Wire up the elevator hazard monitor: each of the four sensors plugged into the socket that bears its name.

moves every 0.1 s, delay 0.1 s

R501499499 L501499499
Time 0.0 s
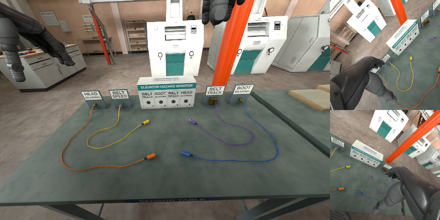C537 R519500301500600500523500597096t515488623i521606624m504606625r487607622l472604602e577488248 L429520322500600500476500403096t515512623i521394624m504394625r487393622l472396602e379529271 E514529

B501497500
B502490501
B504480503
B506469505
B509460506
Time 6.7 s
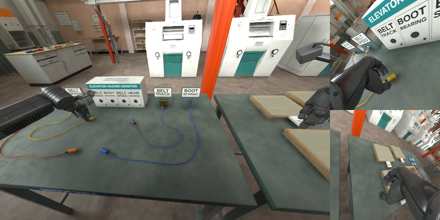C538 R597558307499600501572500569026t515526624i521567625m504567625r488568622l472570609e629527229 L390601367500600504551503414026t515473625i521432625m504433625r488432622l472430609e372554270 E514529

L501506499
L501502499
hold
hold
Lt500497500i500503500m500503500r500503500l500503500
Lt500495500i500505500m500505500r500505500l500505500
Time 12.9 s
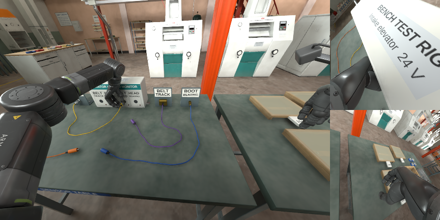C537 R597558307499600501572500569026t515526624i521567625m504567625r488568622l472570609e629526229 L433593389531595501595469492008t514465625i521441626m503444625r487448623l473448609e416542312 E514529

Lt506460479i499524489m501511495
L501499502t510446461i498534481m502517491
L501499503t511444456i499537479m502518490
L501499504t512444456r500503499
L501498506i499538478m505519490l500501500
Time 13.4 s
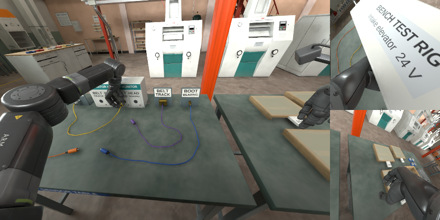C537 R597558308499600501572500569026t515526624i521567625m504567625r488568622l472570609e629526229 L433593390531595501595469492006t513463624i520440626m500444625r487447623l473448609e417542312 E514529

L501499506i498539478r501504499
L502498507r503512494
L503498508
L503498509
L502499508
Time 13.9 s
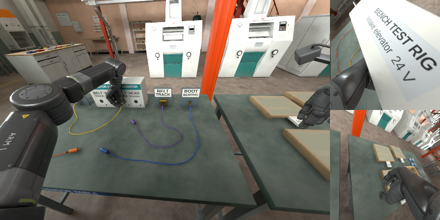C537 R597558308499600502572500569026t515526624i521567625m504567625r488568622l472570609e629526230 L434593392531595500595469492006t514462623i521440627m504442627r488448623l473449609e420543314 E514529

L502499508502500499500
hold
hold
L500500504e498495499
L499500501
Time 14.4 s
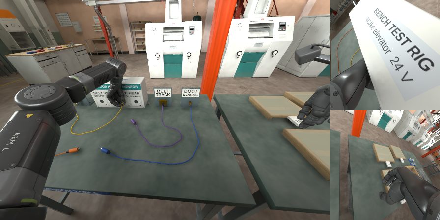C537 R597558308499600502572500569026t515526624i521567625m504567625r488568622l472570609e629526230 L434593393531595500595469493006t514462623i521439627m504442627r488448622l473449609e421543315 E514529

L498500499
L498500497
hold
L499501498m501521488r501509495
L499500498
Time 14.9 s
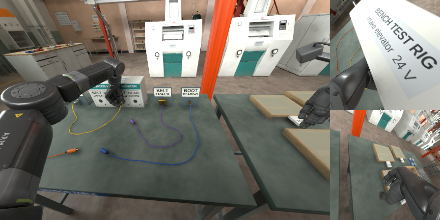C538 R597558307498600501572500569026t515526624i521567625m504567625r488568622l472570609e629526229 L433592390531595501595469492006t515462623i521439627m504443626r488449622l473449609e417541312 E514529

hold
hold
Lt509449462i497537480m502518490r500507496l499499500
Lt504467483i498522490m501508495r499499498l499493500
Lt500497498i499503497m501497498r500490499l499490500
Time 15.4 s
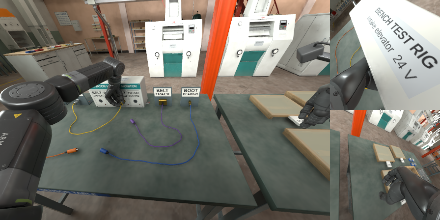C538 R597558307499600501572500569026t515526624i521567625m504567625r488568622l472570609e629526229 L433592390531595502595469491006t516462623i521439627m502443626r488449621l472448609e417541312 E514529

Lt500508501i501497498m502493499r500487500l500490500
L498500497t500510501i503497499m501493500r500488501l500492500
Lt499509501i502497500r500494501l501494500
Lt500504500i501499500m500499500
Lt500499500
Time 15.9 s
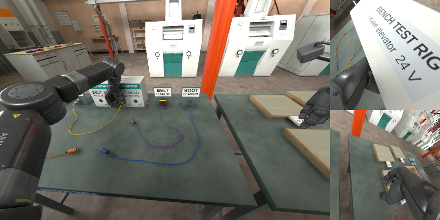C538 R597557307499600501572500569026t514526624i521567625m504567625r488568622l472570609e629526229 L433593390531595501595469492022t515472624i521435625m504435625r488435622l472434609e417541312 E514529

L499495497t500501500i500497500m500498500r500497500l500496500
L495487493
L494479485r500498500
L495476474
L497478463500501501500
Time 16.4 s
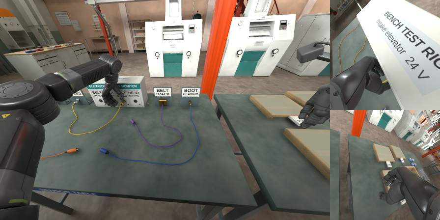C538 R597557307499600501572500569026t515526624i521567625m504567625r488568622l472570609e629526229 L431588386531595501595469492026t515473624i521432625m504433625r488432622l472430609e414539310 E514529

L495482455501504501500
L492489454501510502500e460495470
L486496457502515503500
L482502462503518504500
L479504465503519505500
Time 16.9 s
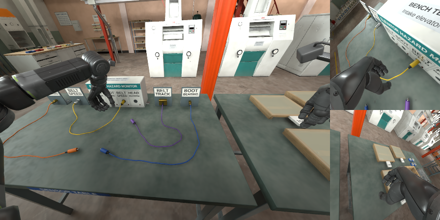C538 R597557307498600501572500569026t515526624i521567625m504567625r488568622l472570609e629526229 L427582366528596500594473477026t515473624i521432625m504433625r488432622l472430609e395536297 E514529

L479505467503520505500
L480504467503520505500
L481505468503519505500
L480504468503519505500
L480505467503519505500
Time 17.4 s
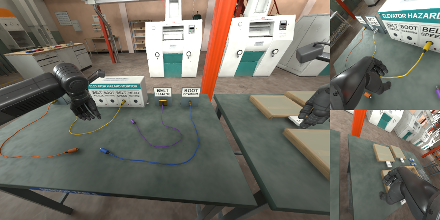C538 R597557307499600501572500569026t515526624i521567625m504567625r488568622l472570609e629526229 L417585350519598498582483446026t515473624i521432625m504433625r488432622l472430609e378545280 E514529

L480505467503519504500
L480505467504519504500
L480505467504519505500
L480505467503519505500
L480504467503520505500e494538452
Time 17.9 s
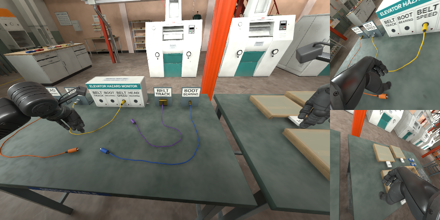C538 R597557307499600501572500569026t515526624i521567625m504567625r488568622l472570609e629526229 L406588334510599500561494421026t515473624i521432625m504433625r488432622l472430609e368559258 E514529

L480504468503519505500e499540453
L481505468504519505500
L483505472503517504500
L487504479502513503500
L493501488501508502500
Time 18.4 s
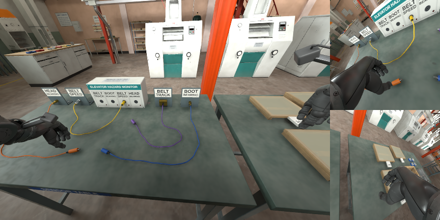C537 R597558308499600501572500569026t515526624i521567625m504567625r488568622l472570609e629526230 L396592320503600504534503406026t515473624i521432625m504433625r488432622l472430609e368579236 E514529

L497500495
L499500498
hold
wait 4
L501499501
hold
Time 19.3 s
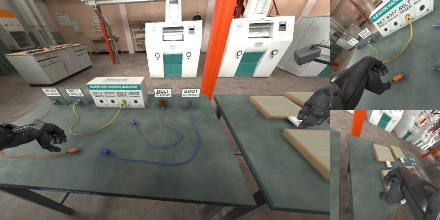C537 R597558308499600501572500569026t515526624i521567625m504567625r488568622l472570609e629526230 L395592318502600504530503405026t515473624i521432625m504433625r488432622l472430609e369582230 E514529

hold
hold
L503507501500501501500
L506515503e501503498
L507521503e501503495
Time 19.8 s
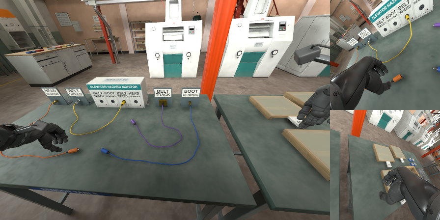C537 R597558308499600501572500569026t515526624i521567625m504567625r488568622l472570609e629526230 L395594318501600504529504404026t515473624i521432625m504433625r488432622l472430609e369582230 E514529

L506521503e502505495
L504519501
L502515500
L500510500
L500507500
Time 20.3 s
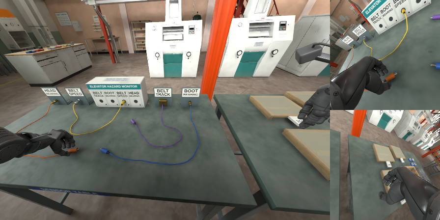C537 R597558308499600502572500569026t515526624i521567625m504567625r488568622l472570609e629526230 L397603319501600504529503404026t515473624i521432625m504433625r488432622l472430609e370583228 E514529

hold
hold
hold
Lt500498500i500502500m500503500r500503500l500503500
Lt500495500i500505500m500505500r500505500l500505500
Lm500505500r500505500l500505500
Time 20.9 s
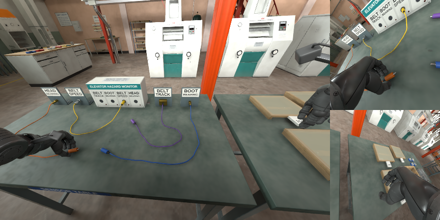C537 R597558308499600502572500569026t515526624i521567625m504567625r488568622l472570609e629526230 L397604319501600504529503404024t515473624i521433625m504435625r488434622l472432609e370583227 E514529

Li500505500m500505500r500505500l500505500
L500502501t500495500i500505500m500505500r500505500l500505500
Lt500495500i500505500m500505500r500505500l500505500
Lt500494500i500505500m500505500r500505500l500505500
Lt501493500i499505500m500505500r500506500l500505500
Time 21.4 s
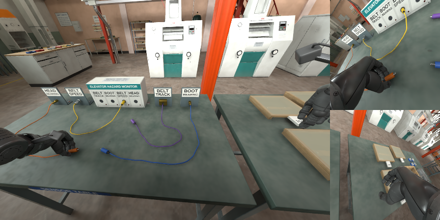C537 R597558308499600502572500569026t515526624i521567625m504567625r488568622l472570609e629526230 L397603319501600504529503404014t514470625i522441626m504443626r488442622l472440609e370583227 E514529

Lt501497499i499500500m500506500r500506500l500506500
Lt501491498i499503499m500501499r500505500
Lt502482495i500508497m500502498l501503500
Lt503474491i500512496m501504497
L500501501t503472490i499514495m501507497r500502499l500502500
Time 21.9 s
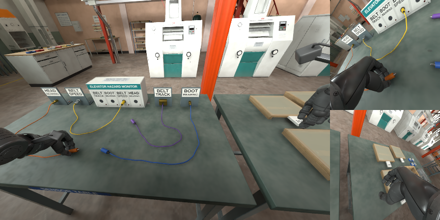C537 R597558308499600502572500569026t515526624i521567625m504567625r488568622l472570609e629526230 L397603319501600504529503404010t514468625i521443626m504445625r487449622l472447609e370583227 E514529

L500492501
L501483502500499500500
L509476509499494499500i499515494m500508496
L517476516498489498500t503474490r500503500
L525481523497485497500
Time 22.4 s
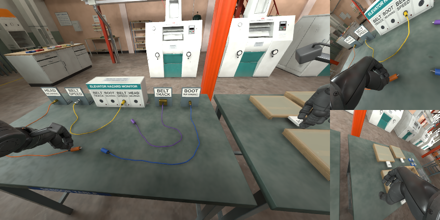C537 R597558308499600502572500569026t515526624i521567625m504567625r488568622l472570609e629526230 L399597321502600503534502406000t515456622i520447624m504449624r487450621l472449609e369580231 E514529

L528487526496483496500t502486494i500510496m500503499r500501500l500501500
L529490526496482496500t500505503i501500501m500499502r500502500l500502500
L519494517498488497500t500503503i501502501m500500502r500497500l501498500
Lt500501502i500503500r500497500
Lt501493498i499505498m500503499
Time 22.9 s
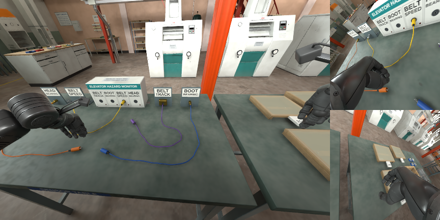C537 R597558307499600501572500569026t515526624i521567625m504567625r488568622l472570609e629526229 L411592331508600499555495417000t515459624i521447626m504449625r487451622l473449609e367563254 E514529

Lt502483493i499510496m500505497l500499500
L499499498500501500500t502482492i499510496r500499500
L496499495501504501500t501494496i500503498m500497499r500494500l499495500
L491498491502507502500t501510500i500491500m500487501r500487500l499488500
L484497485502512503500t500519501i500485500m500487500r501489499l500485500
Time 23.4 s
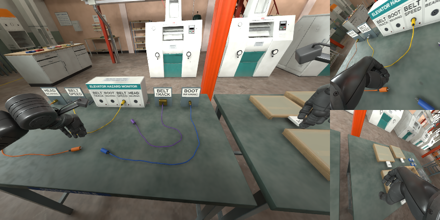C537 R597558308499600501572500569026t515526624i521567625m504567625r488568622l472570609e629526229 L409592330507600500553496415000t515456623i521447625m504448624r487445622l472444609e367563254 E514529

L480497481503515503500m500487501r500489500
L479498479503516503500t500510501i500493500l501494500
L480498481503515503500l500498500
L485498486502511502500r500499500e505521476
L491498492501507502500
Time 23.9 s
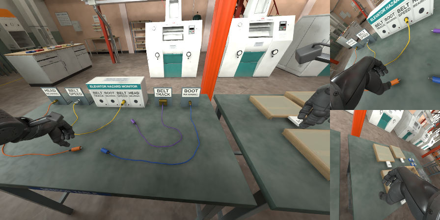C537 R597558308499600501572500569026t515526624i521567625m504567625r488568622l472570609e629526230 L400591322502600503531502405026t515474624i521433625m504433625r487432622l473430609e367575237 E514529

L496499496500504501500
hold
hold
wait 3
L502507500
L503515500500501500500
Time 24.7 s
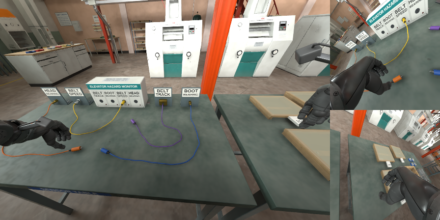C537 R597558308499600501572500569026t515526624i521567625m504567625r488568622l472570609e629526230 L398591320502600504526503403026t515474624i521433625m504433625r487432622l472430609e368579233 E514529

L504522500
L504523501501501500500
L503520501e502505491
L501515500e502505493
L500510499e503506497
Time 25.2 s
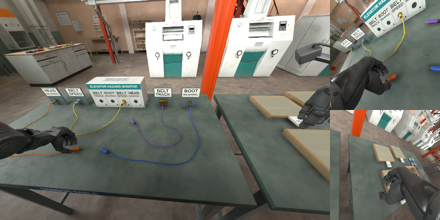C537 R597558308499600501572500569026t515526624i521567625m504567625r488568622l472570609e629526230 L399601321502600504525504403026t515474624i521433625m504433625r487432622l472430609e369580229 E514529

L500506500e501503497
L501503500
hold
hold
hold
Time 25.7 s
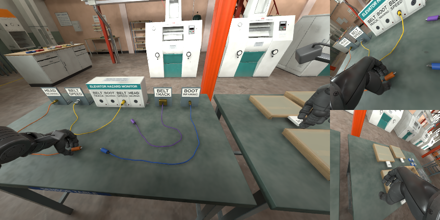C537 R597558308499600502572500569026t515526624i521567625m504567625r488568622l472570609e629526230 L399604321502600504525504403026t514474624i521433625m504433625r487432622l472430609e369581228 E514529

Lt501496501i500505500m500505500r500505500l500505500
hold
Lt501495500i500505500m500505500r500505500l500506500
Lt501493500i500505500m500506500r500505500l500506500
Lt501493499i500505500m500505500r500505500l500506500
Lt500493500i500505500m500506500r500505500l500506500
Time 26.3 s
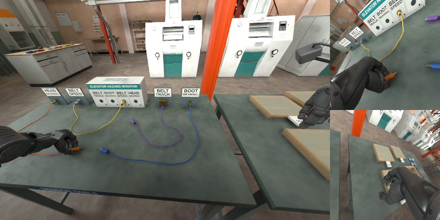C537 R597558308499600502572500569026t515526624i521567625m504567625r488568622l472570609e629526230 L399603321502600504525504403015t515471625i521440626m504441626r487440622l472439610e369581229 E514529

Lt500492499i500502500m500506500r500505500l501506500
Lt500498499i500500499m500506499r500505500l501506500
Lt501491498i500505499m501501499r500506500
Lt502483495i499509497m501502498
Lt503474491i499513496m501504497
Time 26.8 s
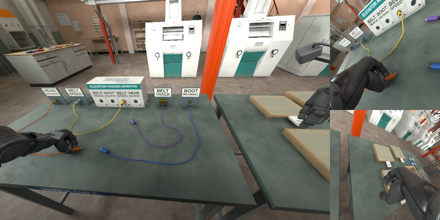C537 R597558308499600502572500569026t515526624i521567625m504567625r488568622l472570609e629526230 L399603321502600504525504403011t515469625i521442626m504445626r487448622l473447610e369581229 E514529

Lt503473490i499514495m500507497r500502500
L500496501
L500486501l500501500
L505478505499496499500t503474490
L513475512498491498500i499516494
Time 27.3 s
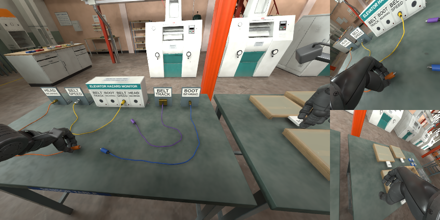C537 R597558307499600501572500569026t515526624i521567625m504567625r488568622l472570609e629526229 L399600321502600504525504403008t515466625i521441626m503445626r487449623l473448610e369580229 E514529

L521478520497486497500
L526484525497483497500
L528489526496481496500
L528491526496480496500
L528491525496480495500
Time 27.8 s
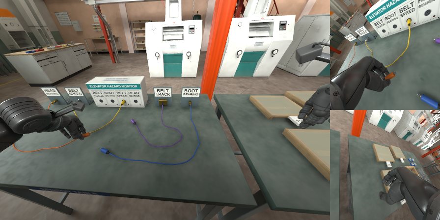C537 R597558307499600501572500569026t515526624i521567625m504567625r488568622l472570609e629526229 L410592331507600500549496413008t515466625i522441626m503445626r487449623l473449610e367566250 E514529

L528490525497481495500
L527491525497481496500e519466545
L527493525497481496500e523467544
L527494525496480496500e526469542
L527497524496481495500e528473538
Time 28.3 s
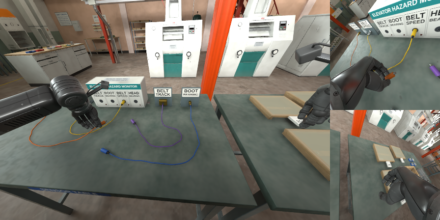C537 R597558308499600501572500569026t515526624i521567625m504567625r488568622l472570609e629526229 L424589344515599497574487435008t515466625i522441626m503445626r487449623l473449610e375548274 E514529

L527498525497481495500e531478537
L527500525497481495500
L527503524497481496500
L527505524497481496500
L527507524497481496500
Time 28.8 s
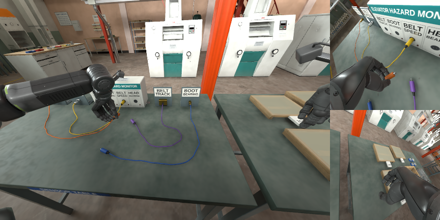C538 R597558307499600501572500569026t515526624i521567625m504567625r488568622l472570609e629526229 L438589356524597497590477464008t515466625i522441626m503445626r487449623l473449610e390538292 E514529

L527508524497481495500
L524507520497483496500
L517505515498487497500
L510502509499492498500
hold
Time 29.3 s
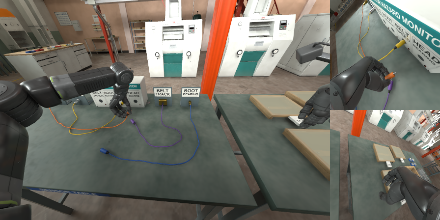C538 R597558307499600501572500569026t515526624i521567625m504567625r488568622l472570609e629526229 L449593366530595500595470491008t515466625i522441626m503445626r487449623l473449610e405537305 E514529

L501500500
hold
hold
hold
hold
hold
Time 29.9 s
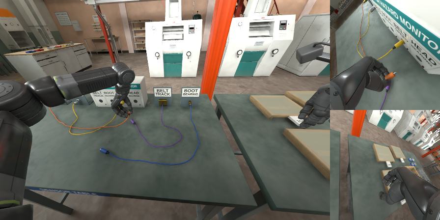C538 R597558307499600501572500569026t515526624i521567625m504567625r488568622l472570609e629526229 L450593367531595500595469492008t515466625i522441626m503445626r487449623l473449610e407537306 E514529

L499498498
L499498497
hold
hold
hold
L500499510e509498505
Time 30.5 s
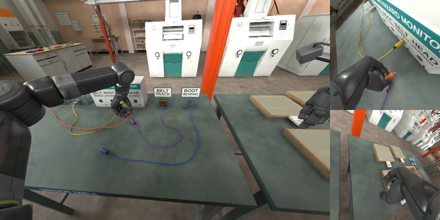C538 R597558307499600501572500569026t515526624i521567625m504567625r488568622l472570609e629526229 L450593367531595501595469492008t515466625i522441626m503445626r487449623l473449610e407537306 E514529

L501498521e518497509
L503498530499500499500
L503498532
L502499529
L502499524
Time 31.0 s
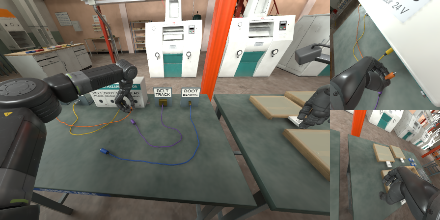C537 R597558307499600501572500569026t515526624i521567625m504567625r488568622l472570609e629526229 L451593379532595499595468493008t515466625i522441626m503445626r487449623l473449610e415538310 E514529

L501498516
L500498510
L500498506501499500500
L500499505
L500499505
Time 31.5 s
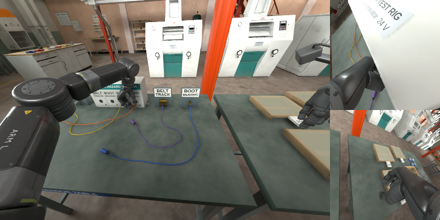C537 R597558307499600501572500569026t515526624i521567625m504567625r488568622l472570609e629526229 L451593386532595500595468493008t515466625i522441626m503445626r487449623l473449610e423539314 E514529

L500499504
L500499502
hold
L500499500
hold
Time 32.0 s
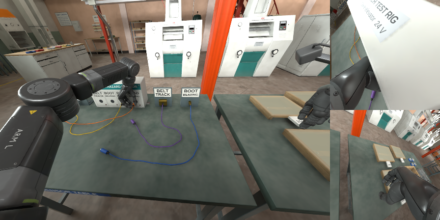C537 R597558307499600501572500569026t515526624i521567625m504567625r488568622l472570609e629526229 L451593388532595500595468493008t515466625i522441626m503445626r487449623l473449610e425540315 E514529

hold
Lt505460480i497524490m501512494r501503499l500501500
L500499501t509446462i497534482m502518490
L500499503t511443456i496536479m502520489
L501499504i496537478
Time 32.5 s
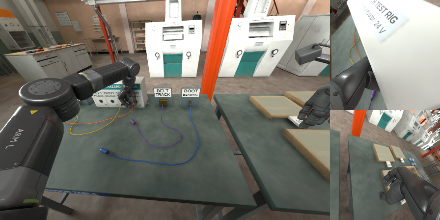C537 R597558307499600501572500569026t515526624i521567625m504567625r488568622l472570609e629526229 L452593388532595500595468493007t514464624i522441627m502444626r487448623l473449610e426540315 E514529

L501499505t512444456i497538478m503521488r500504498l500501500
L501499506m502522488r500505498
L501498507501500500500t512444456i497539477
L501498507r503512494l500501500
L501499507
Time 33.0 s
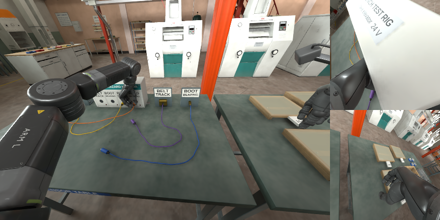C537 R597558308499600501572500569026t515526624i521567625m504567625r488568622l472570609e629526230 L452593390531595500595469493006t514463624i521441627m504443627r486449623l473450610e429541316 E514529

L501499507
hold
hold
hold
L500500503
L499500500
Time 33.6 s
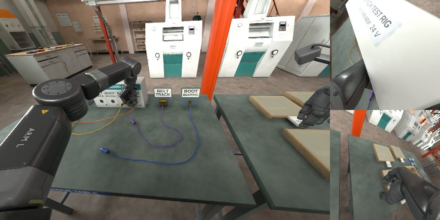C537 R597558308499600502572500569026t515526624i521567625m504567625r488568622l472570609e629526230 L452593391531595499595469493006t514463624i521441627m504444627r488450622l472451610e431541317 E514529

L498500498
L498500497
L498500497
hold
hold
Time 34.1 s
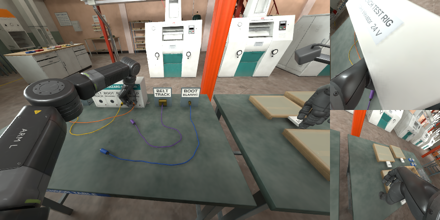C537 R597558308498600501572500569026t515526624i521567625m504567625r488568622l472570609e629526229 L452593389532595500595469493006t515464624i521441627m504444627r488451622l472451610e427541315 E514529

Lt510445459i497537480r501508495
Lt507453471i498530485m501515491r500503497l499496500
Lt502481493i499511495m500502497r500492499l499491500
Lt500504500i500497498m500492498r500488500l499484501
L498500497t500508500i500495498m500492498r501488500l500489500
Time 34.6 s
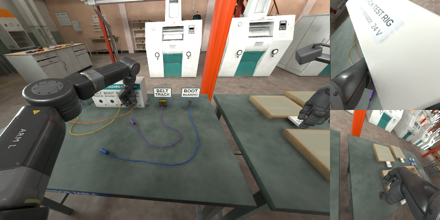C537 R597558307498600501572500569026t515526624i521567625m504567625r488568622l472570609e629526229 L452593389532595500595468493008t515464624i521439627m504442626r487447621l472445610e427540315 E514529

Lt500508500m500493499r500490501l500493499
Lt499506501m500497501l501496499
Lt500502501m500500501
L499497499t500502500i500497500m500498500r500497500l501495500
L497491496
